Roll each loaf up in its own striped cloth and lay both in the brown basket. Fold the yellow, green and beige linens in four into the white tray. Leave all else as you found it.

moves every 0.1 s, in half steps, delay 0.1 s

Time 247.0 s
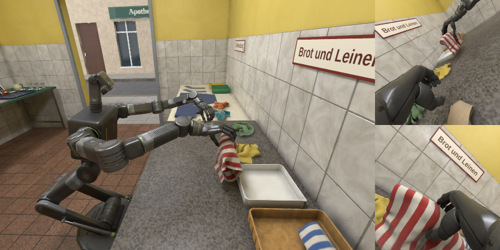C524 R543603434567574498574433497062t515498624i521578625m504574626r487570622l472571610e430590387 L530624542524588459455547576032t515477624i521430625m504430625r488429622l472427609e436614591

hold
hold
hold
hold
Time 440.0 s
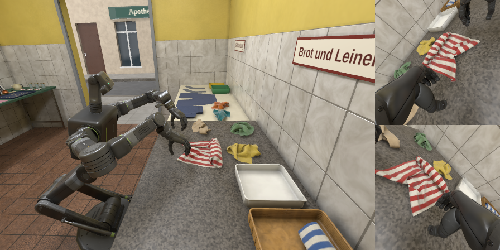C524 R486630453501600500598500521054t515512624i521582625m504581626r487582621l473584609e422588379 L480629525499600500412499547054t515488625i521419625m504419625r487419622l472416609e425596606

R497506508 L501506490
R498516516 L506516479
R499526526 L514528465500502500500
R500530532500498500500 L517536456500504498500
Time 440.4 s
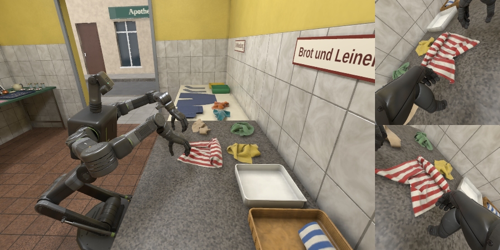C524 R485634456500600500598500521054t515512624i521582625m504581626r487582621l473584609e424589380 L482633521499600500412499547054t515488625i521419625m504419625r487419622l472416609e428597603

R500534536e524502523 L517540454500504498500
R498532536 L517536456
R497524528 L512528465500502500500
R498518520 L509518477
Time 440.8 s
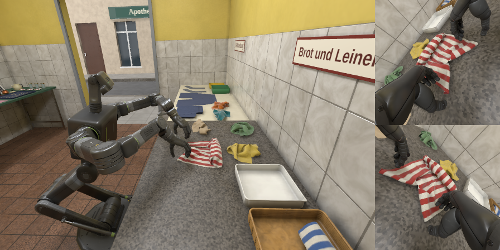C524 R486641463500600500598500522054t515512624i521582625m504581626r487582621l473584609e429590385 L486641512500600501413499549054t515488625i521419625m504419625r487419622l472416609e433601596

R497508510 L503508488
L498502496498500498500
hold
hold
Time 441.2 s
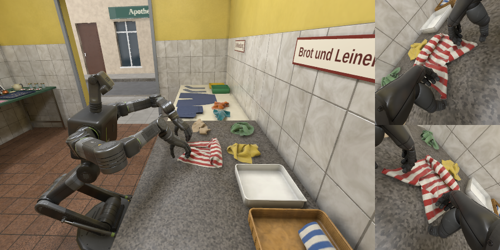C524 R485642464500600500598500522054t515512624i521582625m504581626r487582621l473584609e429591386 L487642510500600500413500549054t515488625i521419625m504419625r487419622l472416609e434602595

hold
hold
R500498502 L500498502
hold
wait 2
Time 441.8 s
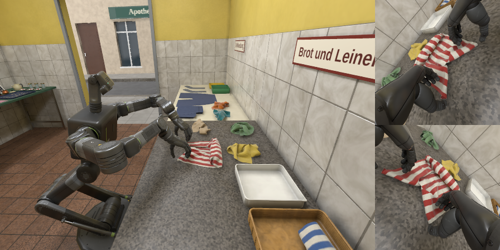C524 R486642464500600500598500522054t515512624i521582625m504581626r487582621l473584609e430591386 L487642510500600500413500549054t515488625i521419625m504419625r487419622l472416609e434602595

R498506502 L498506500
R496514502500502500500 L498516500
R496520502 L498520500500502502500e500504500
R496518500 L498518502
R498510500 L498510502
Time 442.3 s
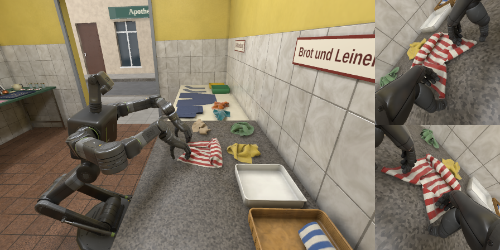C524 R485646464500600500598500521054t515512624i521582625m504581626r487582621l473584609e430592386 L487646510499600500413500550054t515488625i521419625m504419625r487419622l472416609e434603595

hold
L498498500
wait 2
R498500502 L498500500
R498504502 L498502500
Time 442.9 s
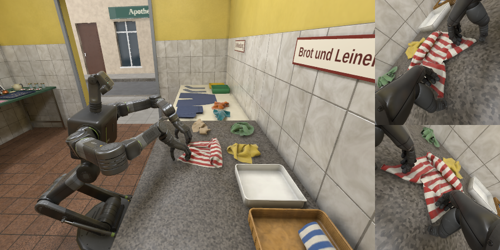C524 R485647464500600500598500521054t515512624i521582625m504581626r487582621l473584609e430593386 L487647510499600500413500550054t515488625i521419625m504419625r487419622l472416609e434603595

R498506500 L498504502
R498504500 L498504502
R498506500 L498506502
R498506500
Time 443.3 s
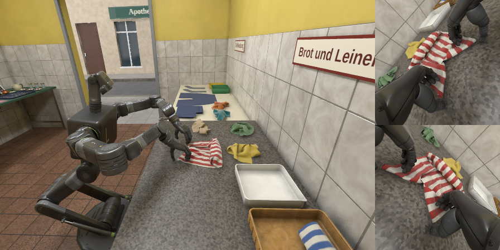C524 R485647464501600500598499521054t515512624i521582625m504581625r487582621l473584609e430593386 L487647510500600499413500550054t515488625i521419625m504419625r487419622l472416609e434604595

R498506500500500502500m501501500
Rt500501500
Li499500500
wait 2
Rt500505500i500495500m500496500r500495500l500495500 Lt500495500i500505500m500505500r500505500l500506500
hold
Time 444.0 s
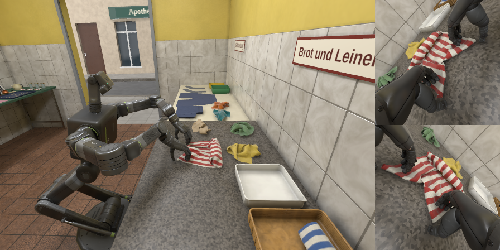C524 R485647464500600500598500521054t515512624i521581625m504581625r487582621l473584609e430593386 L487647510500600499414501550054t515488625i521419625m504419625r487419622l472417609e434604595

Ri500495500m500495500r500495500l500495500 Lm500505500r500505500l500506500
Rt500505500i500495500m500496500r500495500l500495500 Lt500496500i500505500m500505500r500505500l500506500
R498504500i500495500m500496500r500495500l500495500 Lt500495500m500505500r500505500l500506500
Rt500505500i500495500m500496500r500495500l500495500 Li500505500m500505500r500505500l500506500
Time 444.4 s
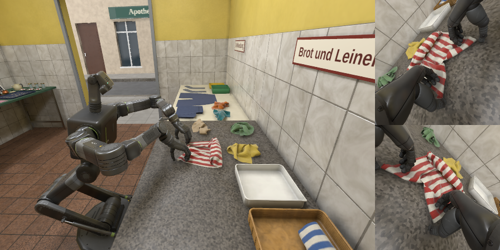C524 R485647464500600500598500521047t515514625i521576625m504576625r487575622l473577609e430593386 L487647510500600499413501550043t515482625i521423625m504425625r487426622l472425609e434604595

Rt500505500i500495500m500496500r500495500l500495500 Lt500495499m500505500r500505500l500506500
Rt500505500i500495500m500496500r500495500l500495500 Lt500494499i500505500m500505500r500505500l501505500
Rt500506499i500495500m500496500r500495500l500495500 Lt500495500m500505500r500505500l501505500
Rt500506499i500495500m500496500r500495500l500495500 Li500504500m500505500r500505500l500505500
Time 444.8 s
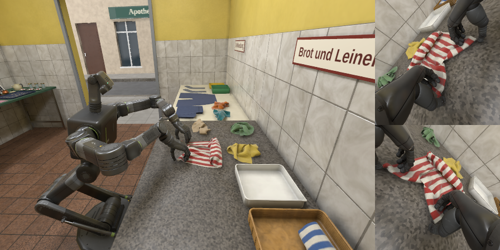C524 R485647464500600500598500521039t515516625i521571625m504571625r487568622l473570609e430593386 L487647510500600499413501550033t515476624i521426625m504431625r487432622l472432609e434604595

Rt500506500i500495500m500496500r500495500l500495500 Lt500497500i500504500m500505500r500505500l500504500
Rt500504500i500495500m500496500r500495500l500495500 L496504502t500495500i500504500m500505500r500505500l500504500
Rt500504500i500495500m499496500r500495500l500495500 Li500504500m500505500r500505500l500505500
R496506500t500505500i500495500m499496500r500495500l500495500 Lt500496500i500504500m500506500r500505500
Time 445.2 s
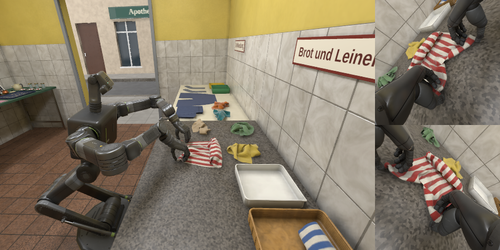C524 R486647464500600500598499521028t515523624i521566625m504566625r487562622l473564609e430593386 L487647510500600499413501550023t515472624i521431625m504436626r487438622l472438609e434604595

Rt500505500i500495500m500496500r500495500l500495500 Lt499495500m500506500r500505500l500505500
Rt500505500i500495500m500496500r500495500l500495500 Li500503501m500506500r500505500l500505500
Rt500505500i500495500m500496500r500495500l500495500 L498506502t500495500i501503501m500506500r500505500l500505500
Rt500506500i500495500m500496500r500495500l500495500 Lt500495500i501504501m500506500r500505500l500505500
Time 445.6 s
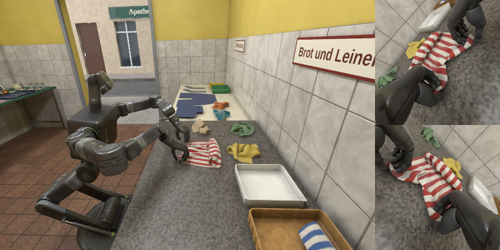C524 R485647464500600500598499521019t515527624i521561625m504561625r487556622l472558609e430593386 L487647510500600499413500550013t515467625i520435625m504442626r487444622l472444609e434604595

Rt500506500i500495500m500496500r500494500l500495500 Lt500495500i500506500m500506500r500506500l500505500
Rt500507500i500495500m500495500r500494500l500495500 Lt500495500i500507500m500506500r500506500l500505500
R498504500t500508499i500494500m500495500r500495500l500495500 L498506502t500494499i500507499m500507499
Rt500509499i500494500m500495500 Lt500493499i500507499
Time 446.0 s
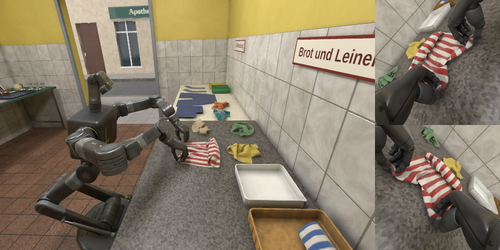C524 R485647464500600500598500521010t515530625i521555626m504556625r487549622l472552609e430593386 L487647510500600499413501550004t515464625i521441626m504449626r487451622l472450609e434604595

Rt500509499i500494499m500495500 Lt500495500i500507500m500502499
Ri500494498m500495500 Lt500496499i500506500
R496506500t500502500m500494500 L496506502i500508499
Rt500509497i499494498m500498499 Lt501488497m500504498
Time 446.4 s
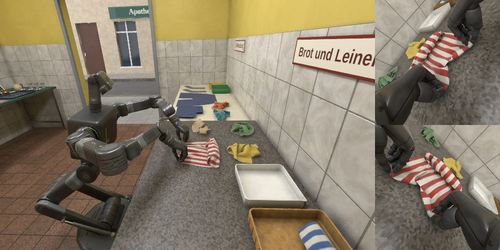C524 R485647464500600500598500521001t515535625i521551626m504551626r487547622l472549609e430593386 L487647510500600499413500550002t515464626i521446627m504449626r487453622l472451609e434604595

R496506500t502523491i498488495m501495496 L496504502t502474491i499513495m501508496
Rt504536484i498481492m501492495 Lt504462483i498517492m501511495
Rt505539481i498479490m501490495 L498504502t505458479i497520490m501513493
hold
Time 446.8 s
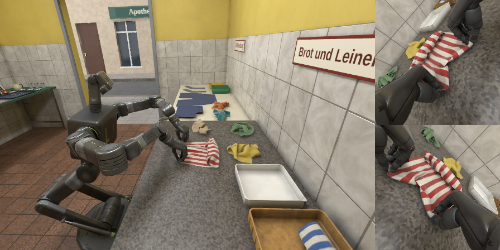C524 R485647465500600500598500521000t515536625i520550626m503552625r487547622l472549609e430593386 L487647510500600500413500550000t514463626i520450626m504450626r487453622l472451609e434603595

L498506500
L498506500m498513493
hold
hold
